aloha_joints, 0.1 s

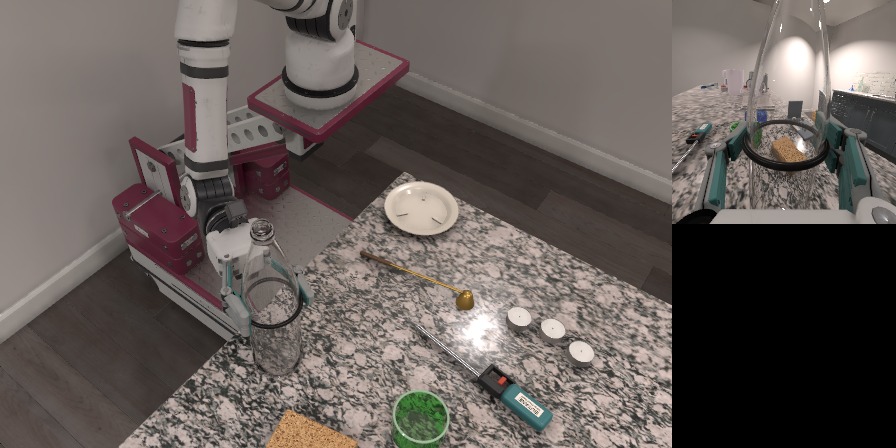R joints 78 49 7 108 126 71 11, 627 -563 1063, 92 -38 0, -38 -92 7, 81. Torso joints 441. Camera 986 -895 1752, -41 54 -74, 79 61 0
[1.362, 0.851, 0.130, 1.891, 2.193, 1.243, 0.188, 0.68, 0.441]

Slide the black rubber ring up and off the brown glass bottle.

[1.369, 0.847, 0.136, 1.891, 2.178, 1.235, 0.238, 0.58, 0.441]
